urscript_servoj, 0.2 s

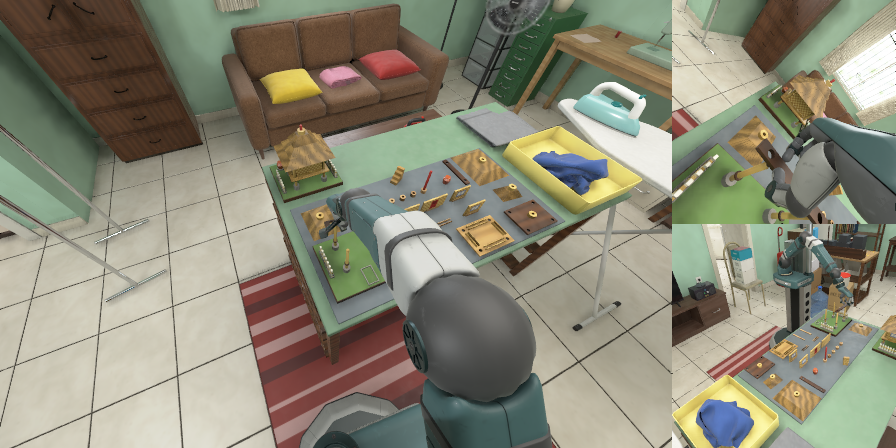R joints -84 43 84 15 -12, 120 676 171, 13 1 -99, -7 100 0, 7, tips 20 32 107, 18 62 108, 6 45 63. Torso joints 655. Base. Head 72 54. Camera -36 242 803, 18 55 -81, 95 -32 0
servoj([-1.4714, 0.7562, 1.4687, 0.2594, -0.2155])
rq_move(237)
set_thumb([0.020, 0.032, 0.107])
set_index([0.018, 0.062, 0.108])
set_middle([0.006, 0.045, 0.063])
set_torso([0.655])
set_base([0.000, 0.000, 0.0000])
set_head([1.2480, 0.9487])

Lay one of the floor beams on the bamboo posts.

servoj([-1.4570, 0.7582, 1.4677, 0.2528, -0.2252])
rq_move(255)
set_thumb([0.020, 0.041, 0.102])
set_index([0.020, 0.053, 0.103])
set_base([0.000, 0.000, -0.0005])
